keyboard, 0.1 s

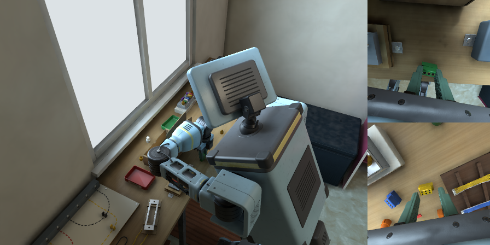R 160 1105 1504, 0 100 1, 68 0 73, 39. L 91 1122 991, 0 100 -1, 61 1 79, 25. Base. Camera 1941, -1 67 74, 100 1 0

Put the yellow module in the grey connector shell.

L> r8 e2 x25
